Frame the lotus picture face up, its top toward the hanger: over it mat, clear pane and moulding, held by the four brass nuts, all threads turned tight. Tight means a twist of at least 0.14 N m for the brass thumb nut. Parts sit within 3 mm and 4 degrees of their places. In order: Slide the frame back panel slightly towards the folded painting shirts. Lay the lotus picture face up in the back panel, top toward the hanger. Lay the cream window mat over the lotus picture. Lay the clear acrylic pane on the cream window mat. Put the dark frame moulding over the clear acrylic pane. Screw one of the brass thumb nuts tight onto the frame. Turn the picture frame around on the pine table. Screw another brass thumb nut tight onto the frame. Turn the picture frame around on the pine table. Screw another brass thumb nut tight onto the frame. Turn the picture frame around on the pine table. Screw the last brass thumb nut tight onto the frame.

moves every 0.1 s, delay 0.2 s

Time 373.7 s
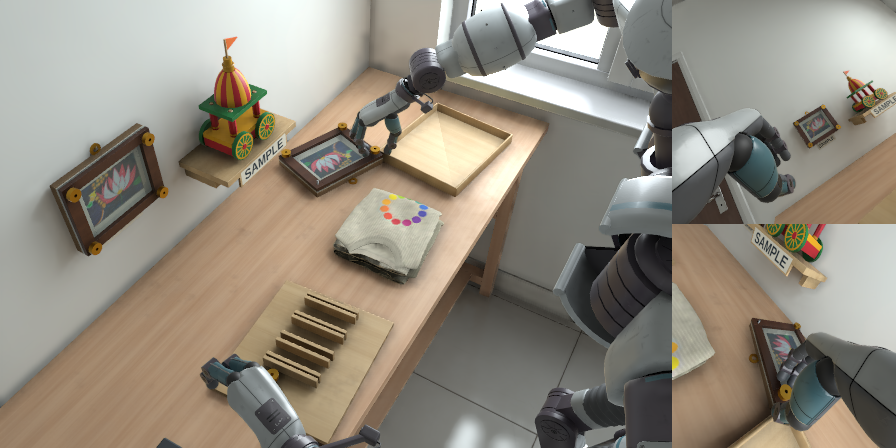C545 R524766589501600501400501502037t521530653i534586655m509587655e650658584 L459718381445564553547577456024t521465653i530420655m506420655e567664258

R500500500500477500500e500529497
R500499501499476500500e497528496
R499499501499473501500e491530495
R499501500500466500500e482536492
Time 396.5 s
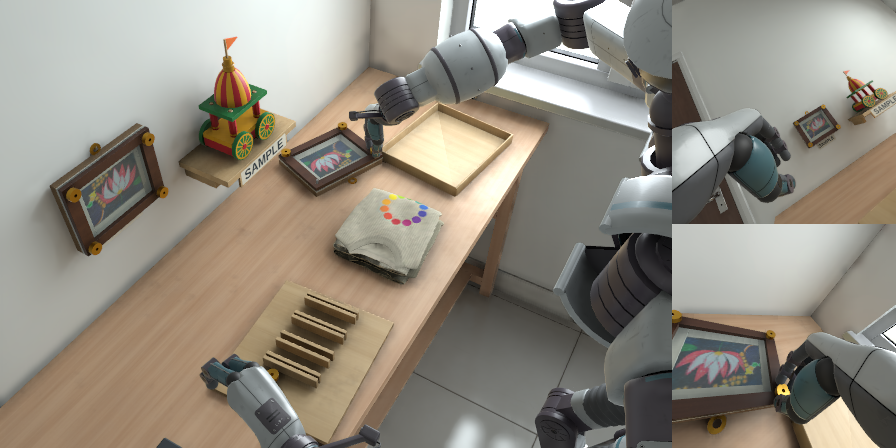C545 R523766590498600500500500600014t522542652i533577654m508575653e633670581 L459718381445564553547576456024t521465653i530420655m506420655e567664258

R500500500500556498500e453519483
R500500499500555498500
R500500499499550498500e465517484
R500500498499542498500
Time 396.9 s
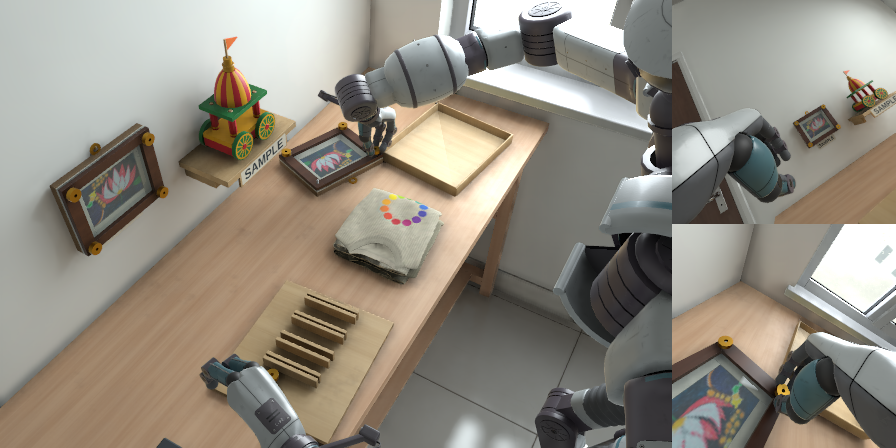C545 R523766590498600500572501569014t522542652i533577654m508575654e614677575 L459718381445564553547576456024t521465653i530420655m506420655e567664258

R500500498499529498500
R500500498499514499500
hold
hold
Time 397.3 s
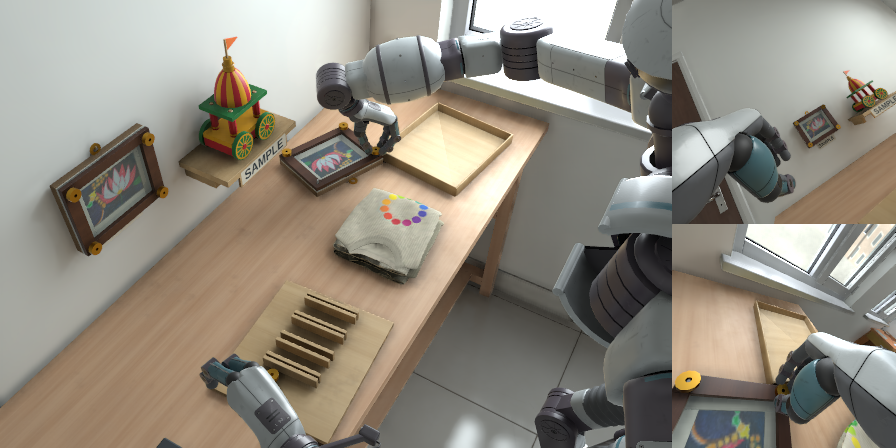C545 R523766590500600500597500523014t522542652i533577654m508575654e604684570 L459718381445564553547576456024t521465653i530420655m506420655e568664258

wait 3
R500501500
hold
hold
Rt500514496i499492498m500494498
R500500500t500505498i500497499m500498499
Rt500499500i500501500m500501500
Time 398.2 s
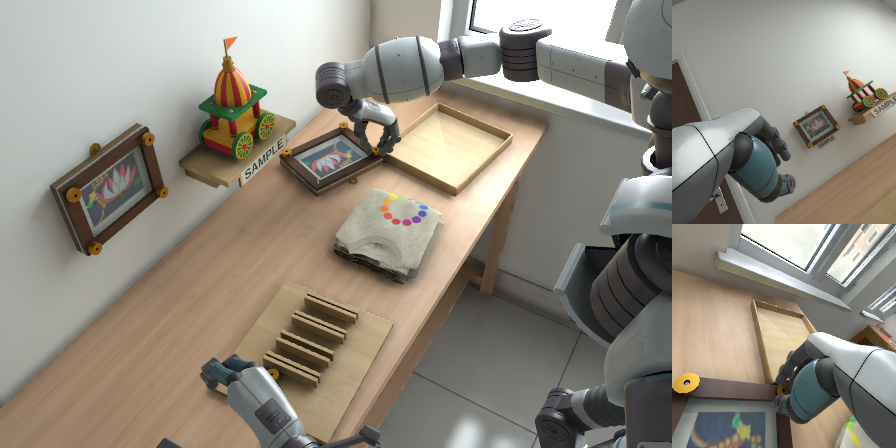C545 R523766589500600500598500522014t522542652i533577654m508575654e603684569 L459718381445564553547577456024t521465653i530420655m506420655e567664258

R500500500500499500500
R500500500500498500500t500499500i499501500m500501500
R500500500500495500500m500501500
R500500500500489500500t500498500i500502500m500503500
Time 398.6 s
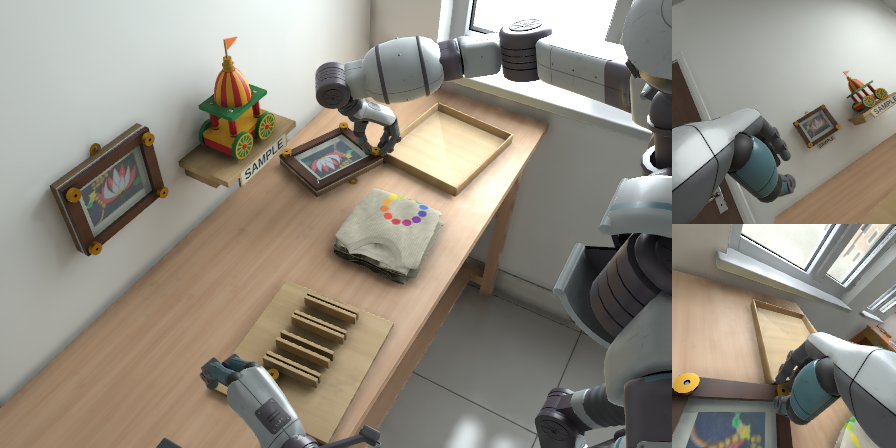C545 R523766589500600500597500523017t522540652i534579655m508577654e603684569 L459718381445564553547576456024t521465653i530420655m506420655e567664258

R501500500500482500500t500492500i500507500m500507500
R501500500500467500500t500490501i500509500m501510500e517485511
R500499500500454500500t500493501i500505500m501507501
R501499499500447500500
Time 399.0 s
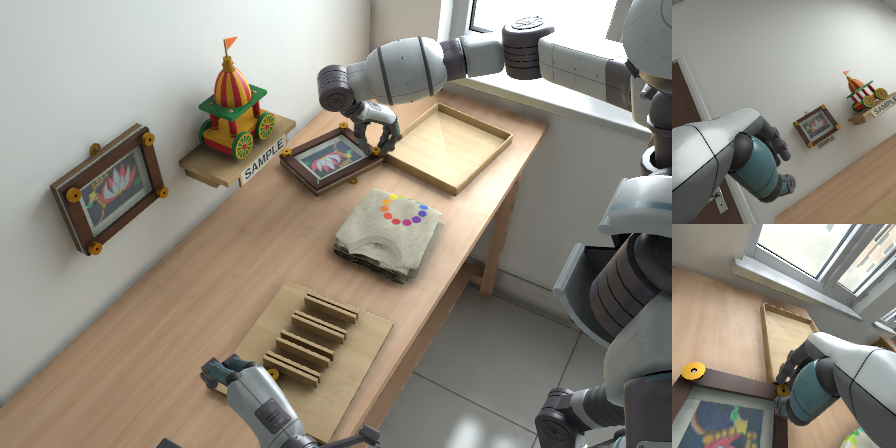C545 R523766589500600500593500537023t522538652i533581655m508580654e605683571 L459718381445564553547577456024t521465653i530420655m506420655e567664258

R502500499500446501500t500499500e541481516
R502500500500446501500m500499500
R501499500500445501500e549481514
R501501499499445501500
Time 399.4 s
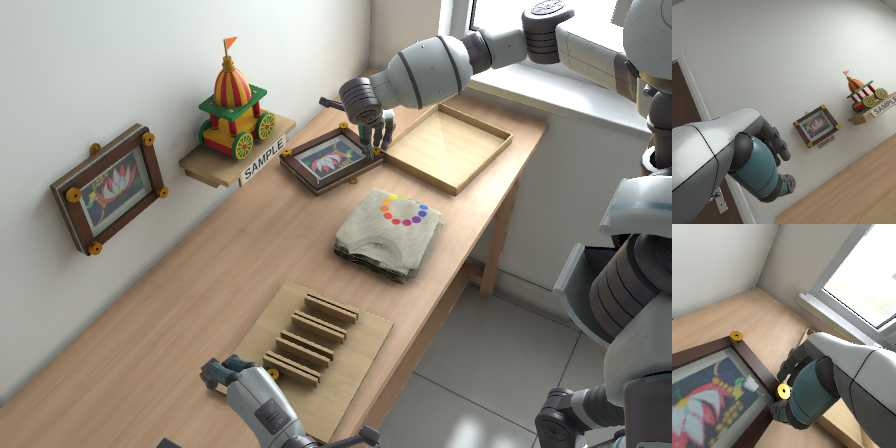C545 R523767589501600500544500590036t522530653i533587655m509587655e618675577 L459718381445564553547577456024t521465653i530420655m506420655e567664258

R501500499499446501500e551485509
R501499500499446501500
R501500500499447502500e543485504
R500499501498454502500
